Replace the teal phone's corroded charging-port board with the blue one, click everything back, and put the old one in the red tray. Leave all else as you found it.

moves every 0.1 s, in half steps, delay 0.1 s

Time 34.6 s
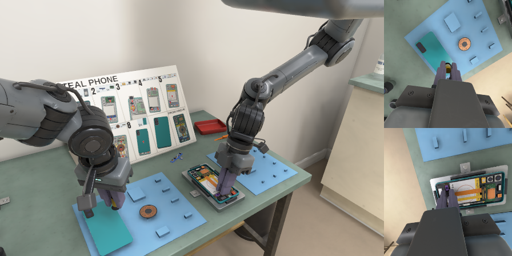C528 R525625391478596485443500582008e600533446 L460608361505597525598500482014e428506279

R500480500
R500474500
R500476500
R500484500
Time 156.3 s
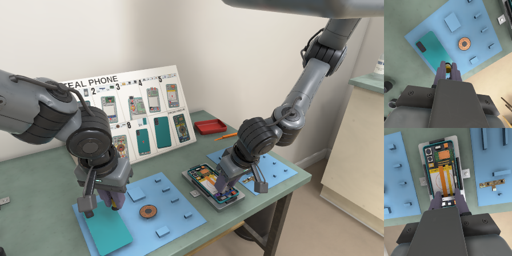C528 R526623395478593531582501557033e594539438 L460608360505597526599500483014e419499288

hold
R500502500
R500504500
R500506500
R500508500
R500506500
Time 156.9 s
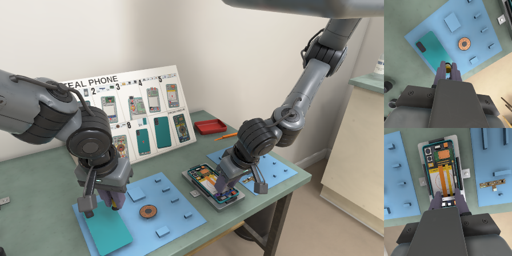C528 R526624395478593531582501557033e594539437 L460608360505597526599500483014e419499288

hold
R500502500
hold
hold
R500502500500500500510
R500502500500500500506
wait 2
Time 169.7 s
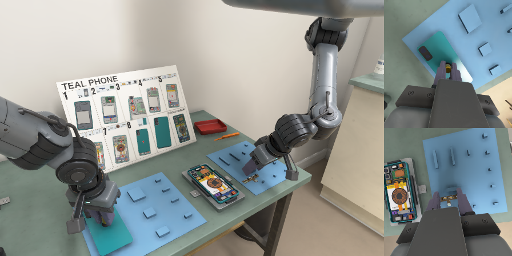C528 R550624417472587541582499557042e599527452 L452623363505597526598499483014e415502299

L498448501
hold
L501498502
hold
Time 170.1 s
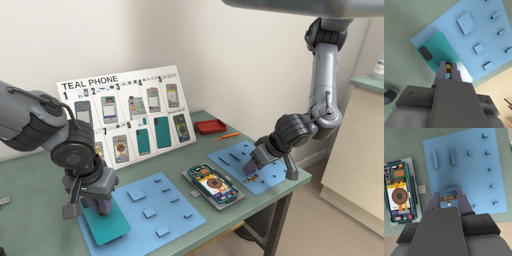C528 R550624417472587541582500557042e599527453 L451616363505597525598500483014e414499297

hold
hold
hold
L517498510
L535496521
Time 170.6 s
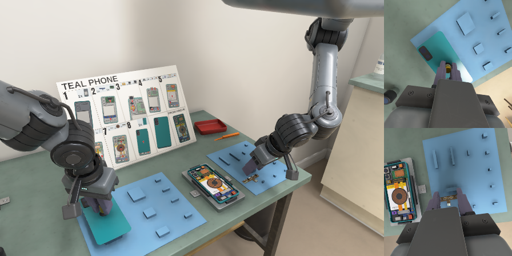C528 R550624417472587541582500557042e599527453 L451616364505597525598500483014e415499298

L561498537e504534539
L580500549e508548556
L590498553498500501500e516556563
L591498555e522560565
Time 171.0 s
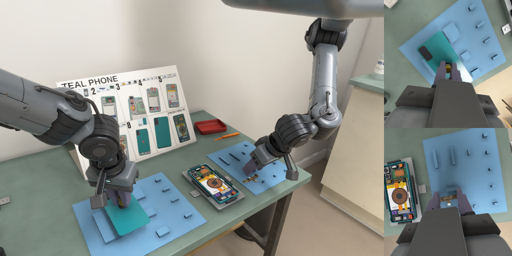C528 R550624417472587541582500557042e599527453 L466616372505597525598500483014e417509308

L591500555e529560568
L591500555e538560569
L593500556e545560569
L591500555e552558569
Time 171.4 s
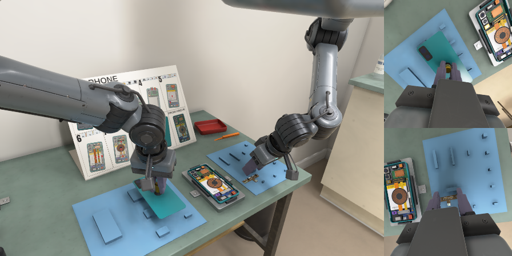C528 R550624417472587541582500557042e599527452 L486615384505597525598500483014e425522323

L591498555e558554567
L591500555e566552564
L589504552e571548560
L582506549e569540554
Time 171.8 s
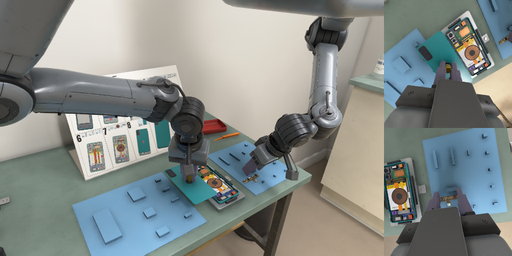C528 R550624417472587541582500557042e599527452 L507616397505597525598500483014e439534338

L561512537
L539514523
L516510508
hold
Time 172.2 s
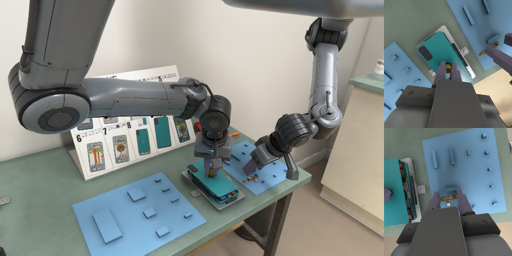C528 R550624417472587541582499557042e599527453 L518618404504597525599500483014e448538344

L500500500
hold
hold
hold
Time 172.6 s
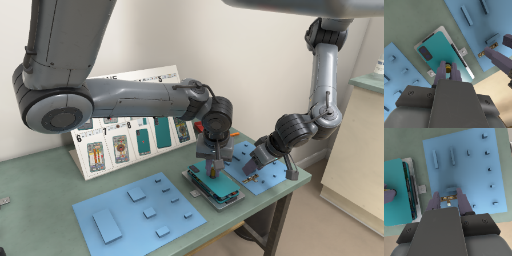C528 R550624417472587541582500557042e599527453 L519618404504597525598500483014e448538344

hold
L500506500
L499510498502500499500
L499512498
L497514500
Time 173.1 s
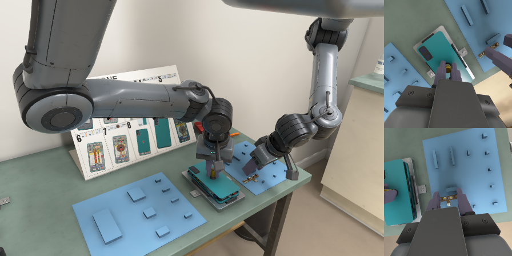C528 R550624417472587541582500557042e599527453 L519620404505597525598500483014e447537344

L498512501
L500510500
L499510498
L500514497
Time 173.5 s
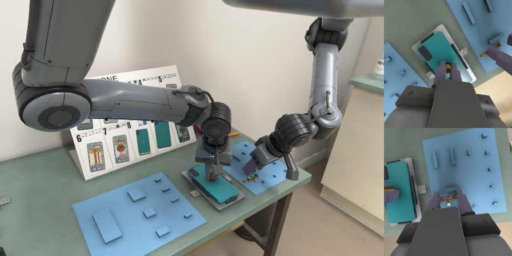C528 R550624417472587541582500557042e599527452 L518622404505596526598499483014e447537345

L500518497
L499522496
L498522497
L499524496
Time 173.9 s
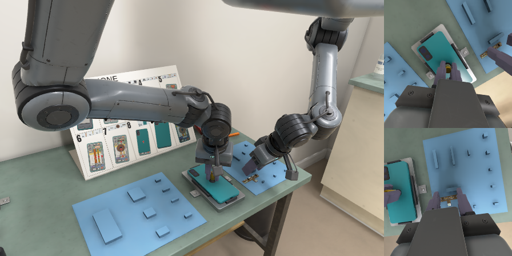C528 R549624417472587541582500557042e599527452 L518622404505596526598499483014e447537345

L499526496
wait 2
L500518497500502517500
L502512496503500532500
L502512496505500538500
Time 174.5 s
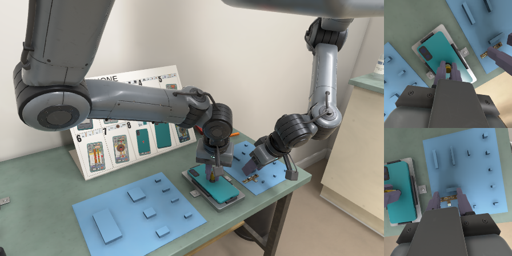C528 R550624417472587541582500557042e599527452 L519622404497596527598508482014e451539347

L503512498504500536500
L503510498503500528500
L502510496502500516500
L500506497
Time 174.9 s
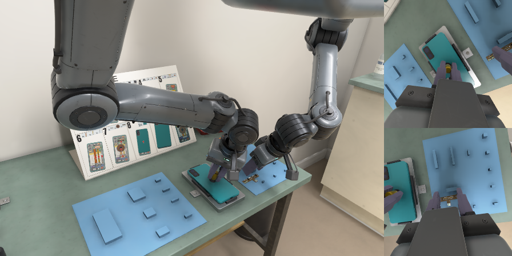C528 R550624417472587541582500557042e599527453 L519622403475592531594531484014e458540352

L499500498
L499490498
L499478506
L497468527500500497500
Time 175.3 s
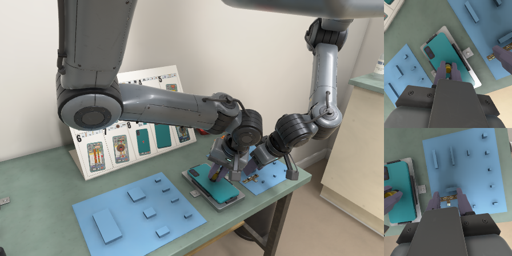C528 R550624417472587541582500557042e599527453 L519621403474591531593532483014e458541351

L498466548498500494500
L496476570498500487500
L498490586497500482500e517500517
L495496595498500480500
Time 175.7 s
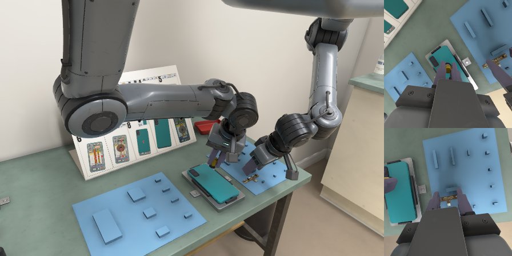C528 R550624417472587541582500557042e599527453 L519614415481594530595525483014e461542351

L497498598498500480500
L496500594496500478500
L496502594496500478500
L496512590497500482500
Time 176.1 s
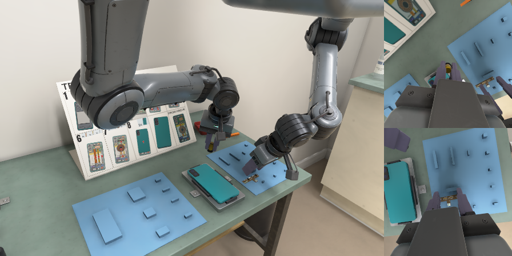C528 R550624417472587541582500557042e599527452 L518614437496596527598509483014e467540359

L497526581498500487500
L498542563500500493500
L497552544502500496500
L496546525
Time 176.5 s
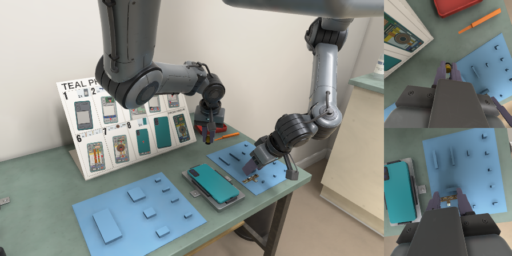C528 R550624417472587541582499557042e599527452 L517621453505597525598500483014e474535371

L495534511
L498520501
L502510499
hold
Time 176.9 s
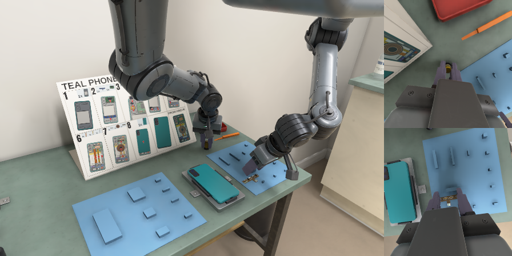C528 R550624417472587541582500557042e599527452 L517628455505596526598499483014e476534372

hold
hold
L499500498498500501540
L500500500500500500540
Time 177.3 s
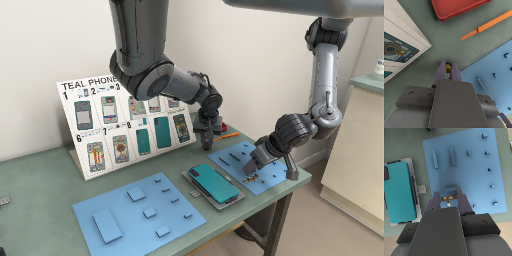C528 R550624417472587541582500557042e599527452 L517628455505597525598500483014e477534373

L500500503500500500540
L497502500500500500540
L500500500500500500540
L499500498500500500540
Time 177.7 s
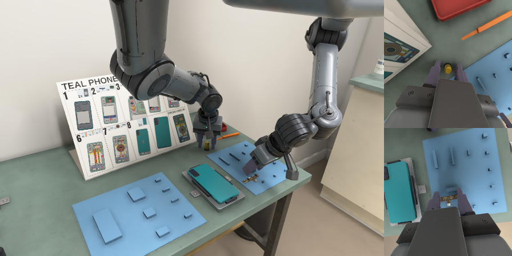C528 R550624417472587541582500557042e599527452 L517628455505597526598500483044e477534373

L500500500500500500535
L500500500
hold
hold
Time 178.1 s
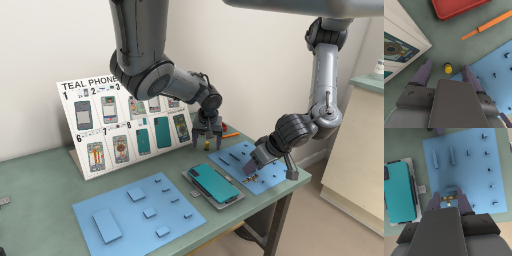C528 R550624417472587541582500557042e599527452 L517628455505597526598500482081e477534373

hold
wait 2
L500492500
L500480500e486498501
L500466497e480498497
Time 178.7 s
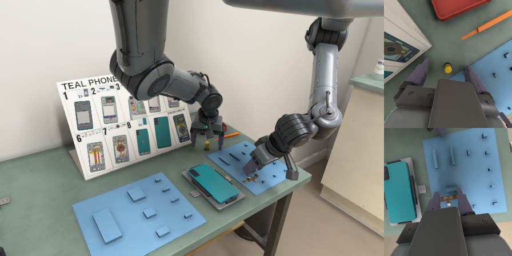C528 R550624417472587541582500557042e599527453 L517627455505597526598500483087e475534373

L501454494
L502448476500496500500
L506450456497490500500
L508466430497478500500
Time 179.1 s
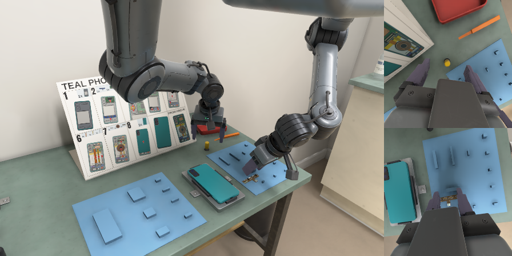C528 R550624417472587541582500557042e599527452 L517618453505596526599500484087e472536369

L510482411497466500500
L512496397494460499500
L513502395493456497500
L514502393494456499500
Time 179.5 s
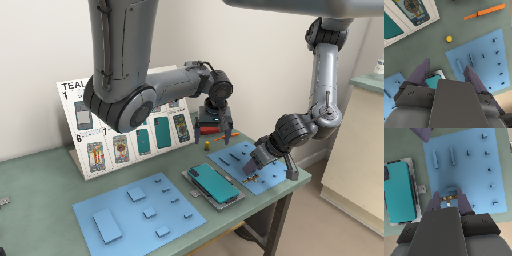C528 R550624417472587541582500557042e599527452 L519612435500597524600499506087e470544353

L513502392493456500500
L513504395494456499500
L513506399494458499500
L512520407494466499500
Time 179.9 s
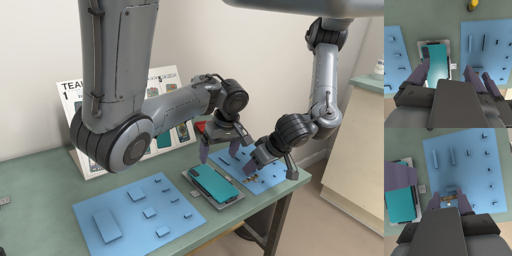C528 R550624417472587541582500557042e599527453 L523613409493598518590499543087e470549330

L511534420497476500500
L506538446500486500500
L503534473
L501520492
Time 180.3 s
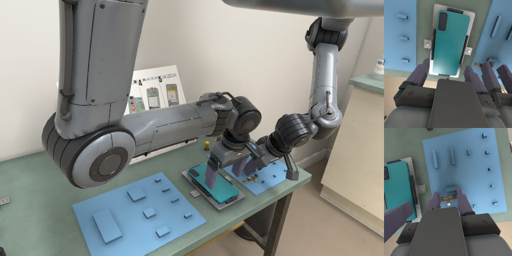C528 R550624417472587541582500557042e599527452 L524619394490598515583500556087e465548327

L500508497e500500507
Le502500506
hold
hold
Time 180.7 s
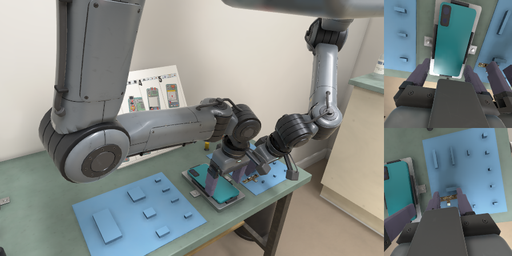C528 R550624417472587541582500557042e599527453 L525621393490598515582499557087e464547329

hold
L500504500498500501500
L501510502
L504514502
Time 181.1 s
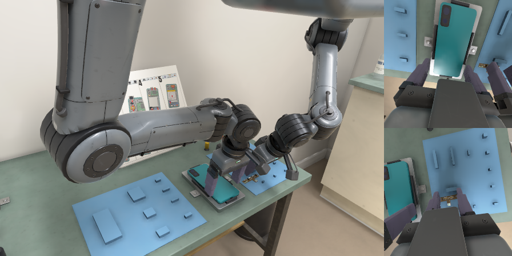C528 R550624417472587541582500557042e599527453 L525622393490598514582500557087e465548329

L501516502
L498512501
L500506500
hold
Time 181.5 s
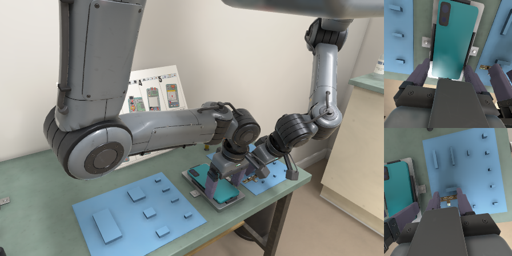C528 R550624417472587541582500557042e599527453 L525625393490598514582500557087e464547331

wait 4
L500502500500500500483
hold
L500500500
hold
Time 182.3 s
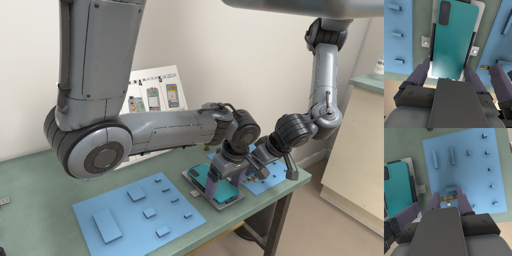C528 R550624417472587541582500557042e599527453 L525625393490598514582500557087e464547331

hold
hold
L500498500
L500496500500498500494
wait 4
L500496500500500500511
hold
hold
